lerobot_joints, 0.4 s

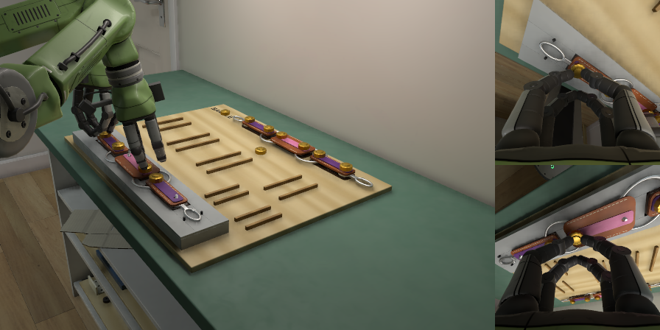R joints -40 -34 38 101 126 124 107, 326 -46 71, 19 -7 -98, 38 93 1, 9, tips 17 -13 145, 18 13 146, -18 4 145, -18 -5 145. L joints -8 -40 45 99 129 142 -103, 298 149 70, -10 -6 -99, 55 -84 0, 9, tips 21 12 145, 18 -13 146, -18 -5 145, -18 4 145. Torso joints 786. Base. Camera -7 -791 442, 54 72 -43, 81 -59 2
{"right_j1.pos": -40.3, "right_j2.pos": -33.6, "right_j3.pos": 38.4, "right_j4.pos": 101.2, "right_j5.pos": 126.1, "right_j6.pos": 124.3, "right_j7.pos": 106.9, "right_grip.pos": 7, "right_thumb_x.pos": 17.1, "right_thumb_y.pos": -12.5, "right_thumb_z.pos": 145.1, "right_index_x.pos": 18.4, "right_index_y.pos": 12.5, "right_index_z.pos": 145.6, "right_middle_x.pos": -18.4, "right_middle_y.pos": 4.5, "right_middle_z.pos": 144.8, "right_ring_x.pos": -18.4, "right_ring_y.pos": -4.5, "right_ring_z.pos": 144.8, "left_j1.pos": -7.7, "left_j2.pos": -39.7, "left_j3.pos": 44.7, "left_j4.pos": 99.4, "left_j5.pos": 129.4, "left_j6.pos": 141.8, "left_j7.pos": -103.1, "left_grip.pos": 7, "left_thumb_x.pos": 21.4, "left_thumb_y.pos": 11.7, "left_thumb_z.pos": 144.8, "left_index_x.pos": 18.4, "left_index_y.pos": -13.2, "left_index_z.pos": 146.0, "left_middle_x.pos": -18.4, "left_middle_y.pos": -4.5, "left_middle_z.pos": 144.8, "left_ring_x.pos": -18.4, "left_ring_y.pos": 4.5, "left_ring_z.pos": 144.6, "t1.pos": 785.7, "forward.pos": 0.0, "left.pos": 0.0, "turn_left.pos": 0.0}

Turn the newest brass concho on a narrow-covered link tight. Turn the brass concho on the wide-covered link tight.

{"right_j1.pos": -40.2, "right_j2.pos": -33.4, "right_j3.pos": 38.2, "right_j4.pos": 100.9, "right_j5.pos": 125.9, "right_j6.pos": 124.2, "right_j7.pos": 107.3, "right_grip.pos": 0, "right_thumb_x.pos": 18.4, "right_thumb_y.pos": 17.4, "right_thumb_z.pos": 126.2, "right_index_x.pos": 18.4, "right_index_y.pos": -30.6, "right_index_z.pos": 113.5, "right_middle_x.pos": -18.4, "right_middle_y.pos": -36.5, "right_middle_z.pos": 110.9, "right_ring_x.pos": -18.4, "right_ring_y.pos": 36.4, "right_ring_z.pos": 110.9, "left_j1.pos": -7.6, "left_j2.pos": -40.0, "left_j3.pos": 45.9, "left_j4.pos": 97.9, "left_j5.pos": 129.5, "left_j6.pos": 141.2, "left_j7.pos": -109.6, "left_grip.pos": 0, "left_thumb_x.pos": 18.7, "left_thumb_y.pos": -18.6, "left_thumb_z.pos": 125.3, "left_index_x.pos": 18.4, "left_index_y.pos": 30.9, "left_index_z.pos": 113.0, "left_middle_x.pos": -18.4, "left_middle_y.pos": 36.5, "left_middle_z.pos": 110.8, "left_ring_x.pos": -18.4, "left_ring_y.pos": -36.5, "left_ring_z.pos": 110.7, "t1.pos": 785.3, "forward.pos": 0.0, "left.pos": 0.0, "turn_left.pos": 0.0}
